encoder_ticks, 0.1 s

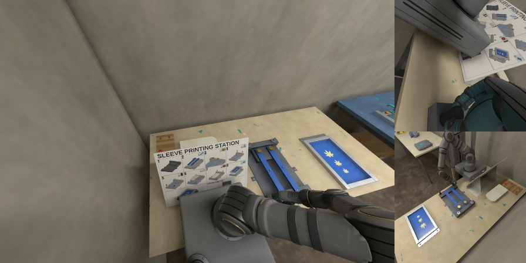R joints 135 41 41 118 -5 61 -139, 69 -262 54, 0 0 -100, 66 75 0, 13, tips 14 23 104, 19 49 105, 7 48 105. Torso joints 590. Base. Camera 13 140 738, 62 -14 -77, -22 -98 0
3584,2512,2514,3387,1988,2743,461,13,14,23,104,19,49,105,7,48,105,590,0,0,2048

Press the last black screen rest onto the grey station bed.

3584,2511,2514,3388,1988,2742,462,0,15,31,102,18,45,103,6,46,104,590,0,0,2048
